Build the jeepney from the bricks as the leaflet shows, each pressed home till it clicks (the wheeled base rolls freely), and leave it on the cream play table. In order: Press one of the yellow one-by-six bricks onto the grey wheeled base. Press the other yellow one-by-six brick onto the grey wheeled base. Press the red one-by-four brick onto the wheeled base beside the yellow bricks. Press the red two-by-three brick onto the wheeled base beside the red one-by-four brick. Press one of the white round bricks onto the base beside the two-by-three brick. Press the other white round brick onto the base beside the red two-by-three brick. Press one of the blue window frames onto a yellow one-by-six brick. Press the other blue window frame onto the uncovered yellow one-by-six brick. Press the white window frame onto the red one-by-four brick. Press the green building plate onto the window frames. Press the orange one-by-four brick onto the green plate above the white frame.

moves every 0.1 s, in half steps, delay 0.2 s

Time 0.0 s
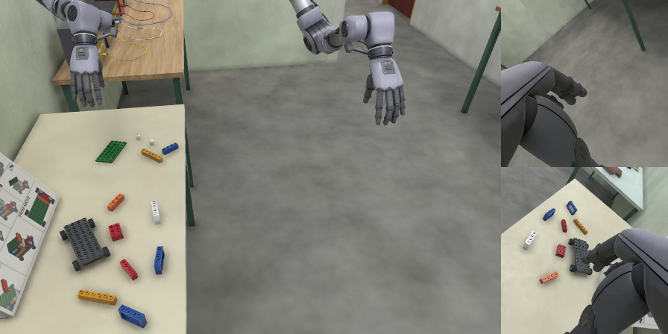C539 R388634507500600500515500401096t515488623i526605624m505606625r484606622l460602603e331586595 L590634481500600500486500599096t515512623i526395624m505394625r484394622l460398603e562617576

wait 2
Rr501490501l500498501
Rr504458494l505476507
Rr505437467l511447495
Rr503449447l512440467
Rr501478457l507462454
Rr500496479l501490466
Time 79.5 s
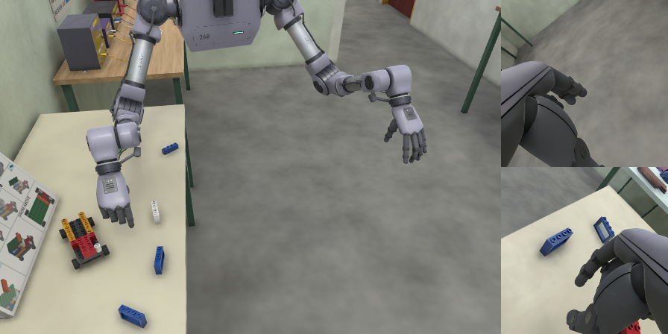C539 R415688432500600500530500405016t514524624i522568626m505543574r489540566l473538559e400663535 L619677490500600500471500596096t515512623i526395624m505394625r484394622l460398603e580659578

B491548431
B490552425
B490555421
B490556420
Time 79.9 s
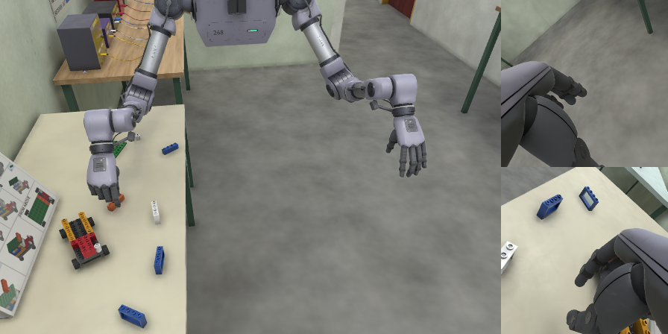C539 R401688455500600500511500401016t514524624i522568626m505543574r489540566l473538559e406663560 L612677473500600500490500600096t515512623i526395624m505394625r484394622l460398603e591659566

B491556419
B490557417
B490556419
B490554423
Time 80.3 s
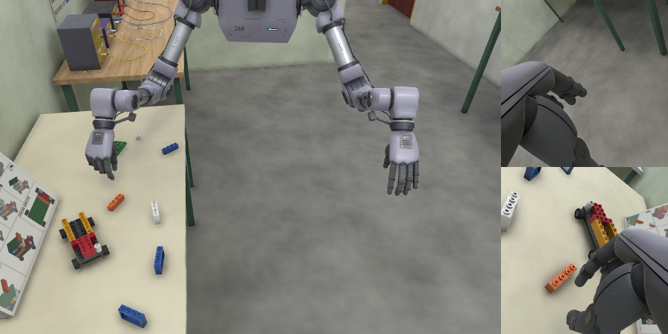C539 R391688488500600500486500401016t514524624i522568626m505543574r489540566l473538559e421663588 L600677453500600500515500599096t515512623i526395624m505394625r484394622l460398603e602659549

B491553424
B491550427
B491546434
B492541441
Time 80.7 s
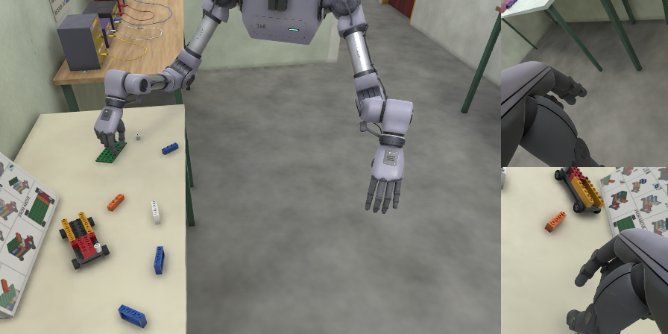C539 R388688520500600500464500407016t514524624i522568626m505543574r489540566l473538559e441663610 L584677438500600500537500593096t515512623i526395624m505394625r484394622l460398603e608659531

B493536448
B494530456
B495524464
B496518473
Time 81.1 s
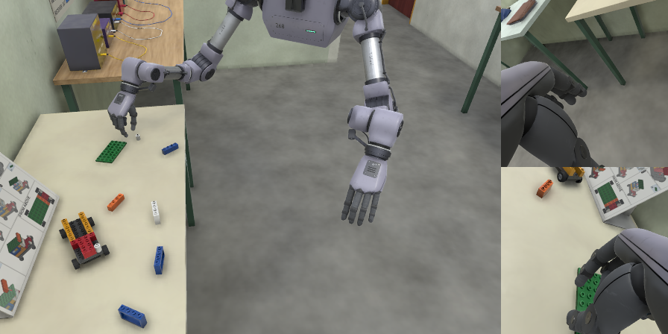C539 R392688544500600500448500414016t514524624i522568626m505543574r489540566l473538559e457663623 L570677429500600500553500585096t515512623i526395624m505394625r484394622l460398603e610659518

B497512482
B498506492
hold
hold
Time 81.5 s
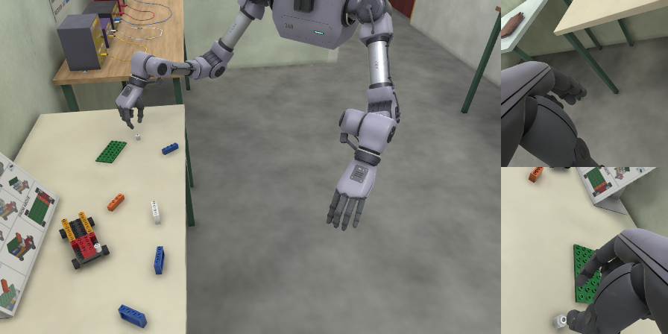C539 R394689553500600500442500418016t514524624i522568626m505543574r489540566l473538559e464663627 L564676426500600500559500581096t515512623i526395624m505394625r484394622l460398603e610659513

hold
hold
hold
R495520506
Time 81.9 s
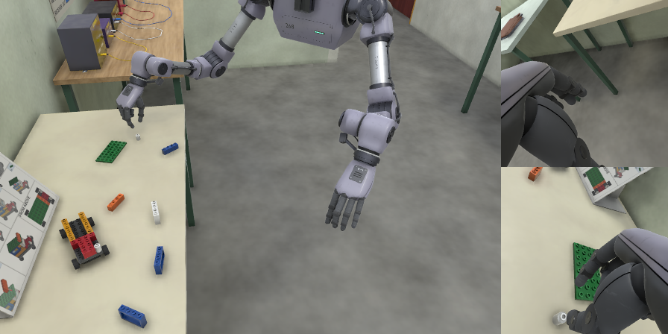C539 R394688553500600500442500418016t514524624i522568626m505543574r489540566l473538559e464663627 L563677426500600500559500581096t515512623i526395624m505394625r484394622l460398603e610659513

R489540511500502500500
R488550514
R489544511500502500500
R492528506
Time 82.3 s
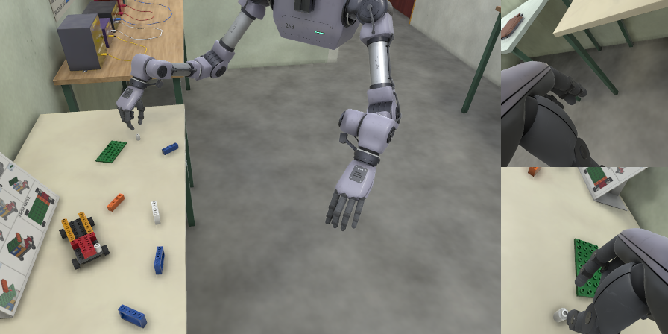C539 R392694555500600500442500419016t514524624i522568626m505543574r489540566l473538559e464664628 L564677426500600500559500581096t515512623i526395624m505394625r484394622l460398603e610659513

R497510502
hold
hold
R500512500
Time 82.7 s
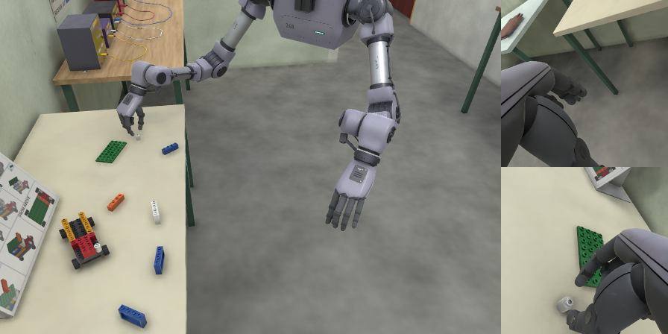C539 R391699556500600500441500419016t514524624i522568626m505543574r489540566l473538559e465664628 L564677426500600500559500581096t515512623i526395624m505394625r484394622l460398603e610659513

R500524500t501502500i500497499
R500530500t500505500i499494499
R500524500t500505500i499495500
R500514500t500504500i500497500
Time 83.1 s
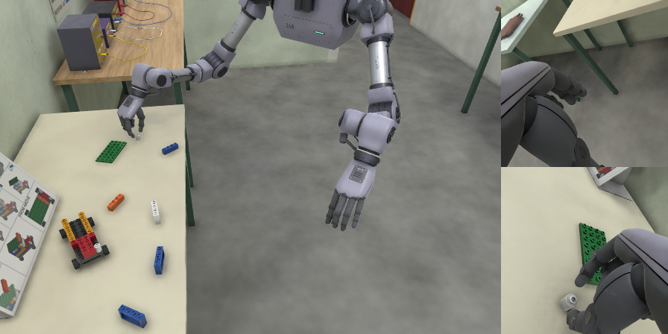C539 R391703556500600500441500419013t515526624i522565625m505543574r489540566l473538559e466665628 L564677426500600500559500581096t515512623i526395624m505394625r484394622l460398603e610659513

Rt500504500i499496500
Ri499496500
Rt500503500i499496500
Rt500504500i499496500
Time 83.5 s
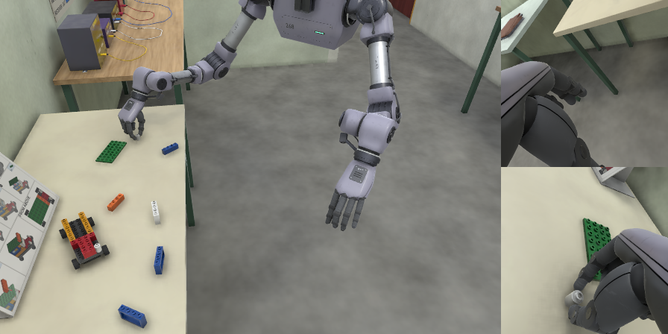C539 R391705556500600500441500419005t515531624i522560625m505543574r489540566l473538559e466665628 L564677426500600500559500581096t515512623i526395624m505394625r484394622l460398603e610659513

Rt501501500i500498500
Rt501505499i500494498m500500498r500500499l500500499
Rt501510497i499490496m500500497r500500497l500500497
R500498500t501511497i499490496m500500497
R500490500t501513496i499489496m500500497r500500497
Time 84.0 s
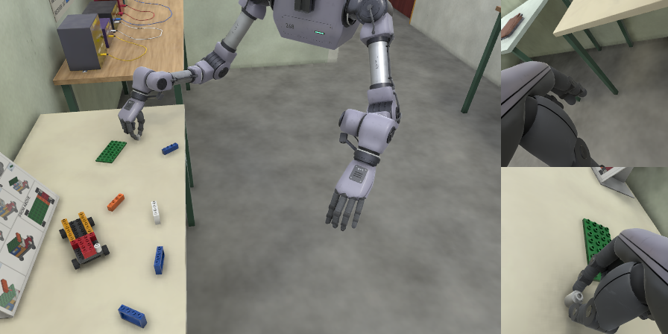C539 R391705556500600500441500419003t515532624i521558625m505543573r489540565l473538558e466665628 L564677426500600500559500581096t515512623i526395624m505394625r484394622l460398603e610659513

R498480501m500500497r500500497l500500498
R486466508t503512497m500500497l500500498
R473456518t504511497m500500497r500500497l500500498
R453454531m500500497l500501498
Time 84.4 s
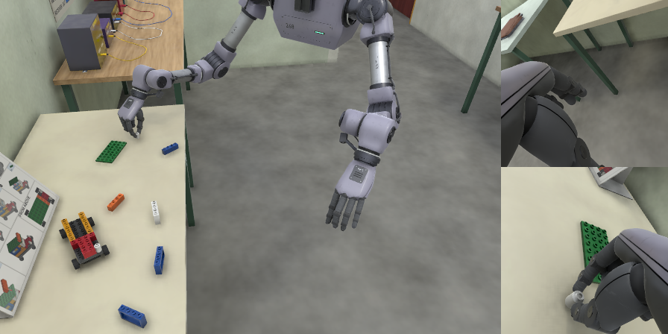C539 R390701557500600500441500419002t513534624i521558625m505543569r489540561l473538555e465664629 L564676426500600500559500581096t515512623i526395624m505394625r484394622l460398603e610659513

R437458543500498500500m500500497r500501497l500501498
R426460552
R425462553500496500500m500500497r500501498l500501498
R429466549
